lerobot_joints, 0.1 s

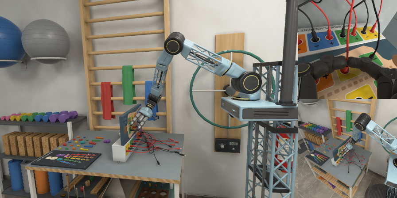R joints -4 55 -33 108 -79 -54 -4, 774 -129 973, 48 37 -79, -1 91 42, 0, tips 0 -13 157, 30 109 169, 0 9 159, -30 110 168. Torso joints 664. Camera 542 1211 1394, 10 -98 -15, -99 -10 -4
{"j1.pos": -4.2, "j2.pos": 55.3, "j3.pos": -33.5, "j4.pos": 108.0, "j5.pos": -79.1, "j6.pos": -54.4, "j7.pos": -4.3, "grip.pos": 0, "thumb_x.pos": 0.0, "thumb_y.pos": -12.9, "thumb_z.pos": 156.5, "index_x.pos": 30.3, "index_y.pos": 108.8, "index_z.pos": 169.1, "middle_x.pos": 0.0, "middle_y.pos": 8.6, "middle_z.pos": 159.0, "ring_x.pos": -30.3, "ring_y.pos": 109.6, "ring_z.pos": 168.1, "t1.pos": 664.4}

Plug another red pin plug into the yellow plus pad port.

{"j1.pos": -4.1, "j2.pos": 55.8, "j3.pos": -33.4, "j4.pos": 106.3, "j5.pos": -79.7, "j6.pos": -54.3, "j7.pos": -2.9, "grip.pos": 0, "thumb_x.pos": 0.0, "thumb_y.pos": 5.3, "thumb_z.pos": 144.2, "index_x.pos": 30.3, "index_y.pos": 100.9, "index_z.pos": 174.0, "middle_x.pos": 0.0, "middle_y.pos": -20.5, "middle_z.pos": 136.5, "ring_x.pos": -30.3, "ring_y.pos": 101.7, "ring_z.pos": 173.0, "t1.pos": 664.5}
